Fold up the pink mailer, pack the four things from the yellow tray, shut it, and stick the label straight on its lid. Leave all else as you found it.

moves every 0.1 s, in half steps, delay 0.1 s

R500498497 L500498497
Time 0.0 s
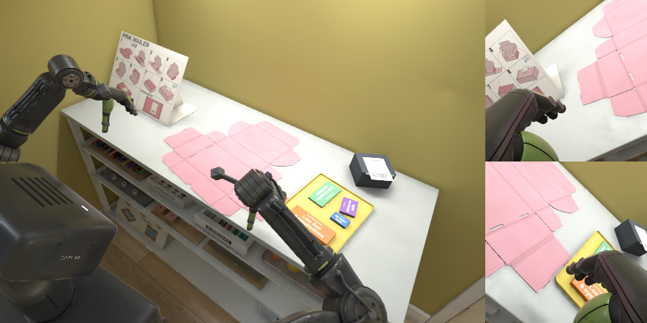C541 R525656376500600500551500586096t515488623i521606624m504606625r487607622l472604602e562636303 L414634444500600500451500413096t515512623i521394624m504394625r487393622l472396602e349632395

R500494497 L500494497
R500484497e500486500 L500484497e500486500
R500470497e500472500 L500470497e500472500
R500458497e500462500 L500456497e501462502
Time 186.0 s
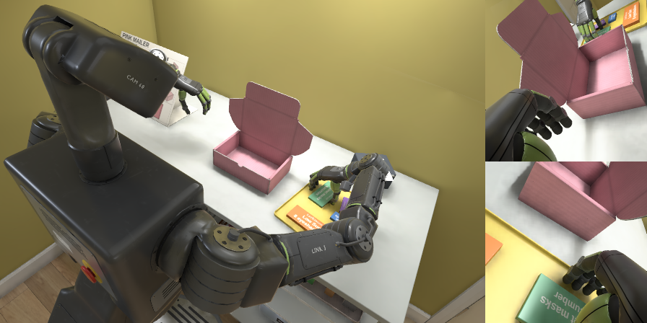C541 R583681416500600500433500574070t515504625i521588625m504589625r487589621l473590609e565630336 L469648486520598496404521518052t515487624i521420625m504420625r487419622l473417609e387620441

Rt500505500i500495500m500495500r500495500l499496500
Ri500495500m500495500r500495500l499495500
Rt500505500i500495500m500495500r500495500l500495500
Rt500505500i500495500m500495500r500495500l500495500
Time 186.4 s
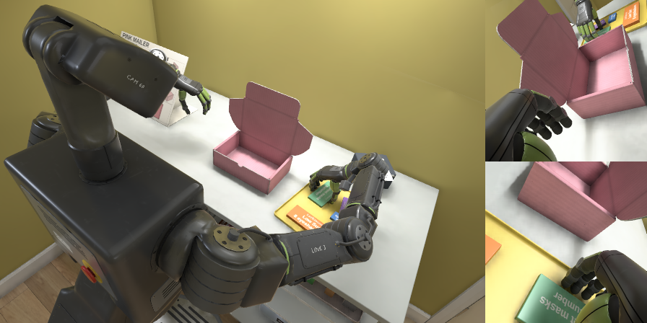C541 R583681416500600500433500574060t515507624i521582625m504582625r487582621l472582609e565630336 L469648486520598496404521518052t515487624i521420625m504420625r487419622l473417609e387620441

Rt500505500i500495500m500495500r500495500l500495500
Rt500501500i500495500m500501500r500495500l500495500
Ri500495500r501500500l500495500
Rt500504500i500499500m500499500r501500500l500501500
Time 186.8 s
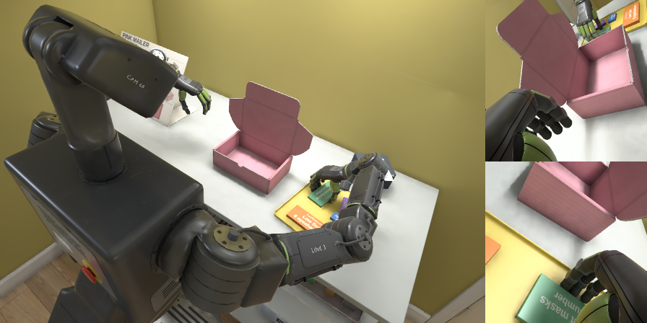C541 R583681416500600500433500574056t515508624i521579625m504579625r487577622l473575609e565630336 L469648486520598496404521518052t515487624i521420625m504420625r487419622l473417609e387620441

Rt500510500i500497500m500497500r500499500l500502500
Rt500514499i500495499m500496499
hold
Rt500513499i500493499m500495499l500499500
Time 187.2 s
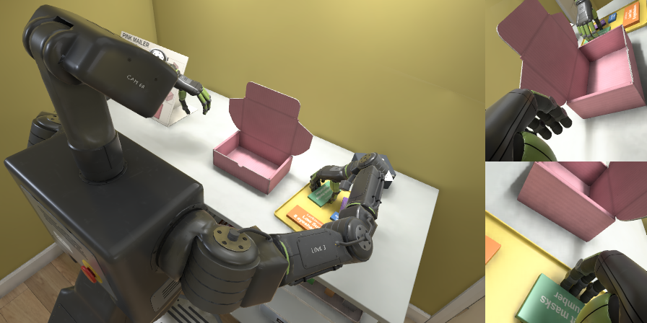C541 R583681416500600500433500574054t515510624i521579625m504579625r487577622l473575609e565630336 L469648486520598496404521518052t515487624i521420625m504420625r487419622l473417609e387620441

R499494496
R497458497r500498500
R494416497
R479406498500510500500
R459424497500522500500e520490460
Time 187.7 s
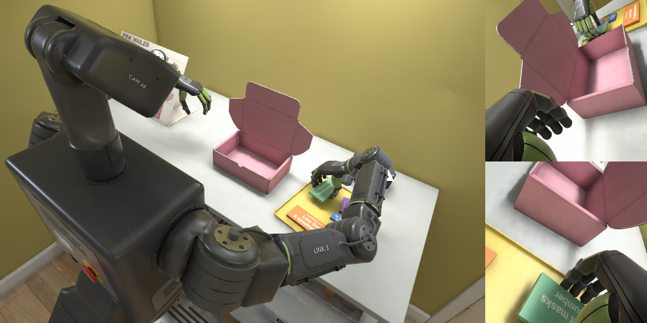C541 R583673416500600500433500574054t515510624i521578625m504578625r487577622l473574609e567628335 L469648486520598496404521518052t515487624i521420625m504420625r487419622l473417609e387620441

R442446496500532500500e516504455
R432458497501536501500e512510459
R429464497500538503500
R428464499500538503500
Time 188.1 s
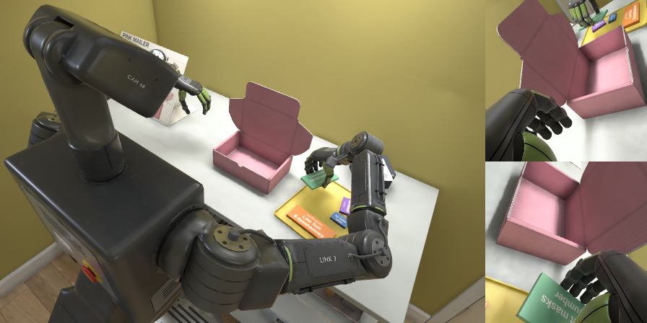C541 R572660416501600500450500586054t515510624i521578625m504578625r487577622l473574609e570628326 L469648486520598496404521518052t515487624i521420625m504420625r487419622l473417609e387620441

R429468506501538501500
R430474513501538501500
R428484525500538503500
R429492535499538501500
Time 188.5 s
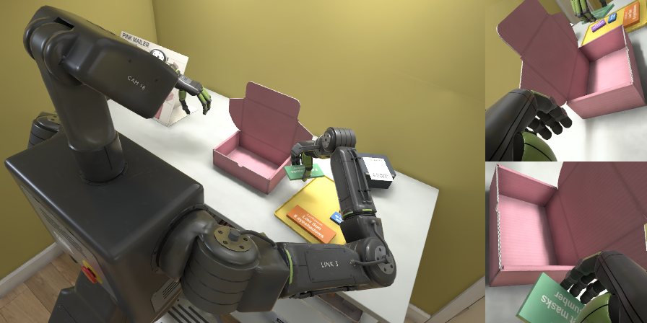C541 R557654417500600500476500597054t515510624i521578625m504578625r487577622l473574609e571629323 L469648486520598496404521518052t515487624i521420625m504420625r487419622l473417609e387621441

R430496542500538500500
R432496544500538500500
R432496544500538500500
R432498544500538500500
